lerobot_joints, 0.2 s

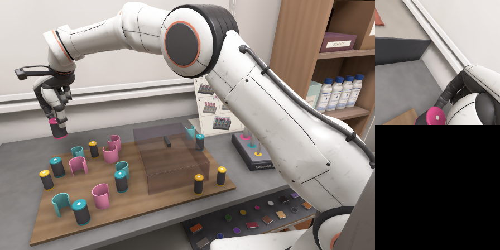R joints -48 47 55 -15 47 -8, 610 627 183, 1 1 -100, 71 71 1, 23, tips 22 36 176, 22 96 177, 9 64 89, -14 61 80, -31 60 72. Torso joints 531. Base. Camera -115 283 540, 87 -12 -47, -13 -99 2
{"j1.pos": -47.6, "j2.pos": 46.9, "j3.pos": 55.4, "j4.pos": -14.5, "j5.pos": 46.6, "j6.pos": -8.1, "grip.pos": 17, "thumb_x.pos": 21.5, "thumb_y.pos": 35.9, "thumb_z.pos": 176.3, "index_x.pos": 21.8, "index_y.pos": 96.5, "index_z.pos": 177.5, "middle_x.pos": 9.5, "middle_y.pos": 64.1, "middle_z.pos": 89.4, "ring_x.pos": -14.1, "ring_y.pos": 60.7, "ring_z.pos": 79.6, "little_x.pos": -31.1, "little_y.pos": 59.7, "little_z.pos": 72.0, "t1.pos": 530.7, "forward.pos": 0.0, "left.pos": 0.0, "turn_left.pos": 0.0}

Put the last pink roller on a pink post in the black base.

{"j1.pos": -43.6, "j2.pos": 38.7, "j3.pos": 67.8, "j4.pos": -9.3, "j5.pos": 42.3, "j6.pos": -13.2, "grip.pos": 6, "thumb_x.pos": 22.4, "thumb_y.pos": 49.7, "thumb_z.pos": 173.3, "index_x.pos": 23.6, "index_y.pos": 82.8, "index_z.pos": 174.4, "middle_x.pos": 9.5, "middle_y.pos": 64.2, "middle_z.pos": 89.4, "ring_x.pos": -14.3, "ring_y.pos": 61.0, "ring_z.pos": 79.5, "little_x.pos": -30.6, "little_y.pos": 59.7, "little_z.pos": 71.8, "t1.pos": 530.6, "forward.pos": 0.0, "left.pos": 0.0, "turn_left.pos": 0.0}
